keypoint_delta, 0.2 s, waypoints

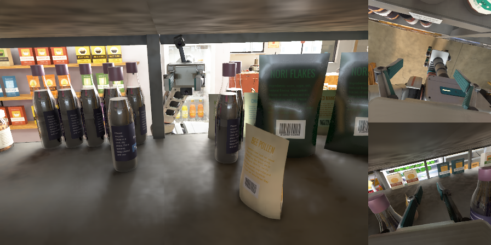R -4 70 476, -6 0 -100, -100 0 6, 46. L 717 288 882, 0 100 0, -100 0 -8, 144. Camera 1725, -1 31 95, 100 2 0

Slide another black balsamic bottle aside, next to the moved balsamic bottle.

R503499511497500500506500499
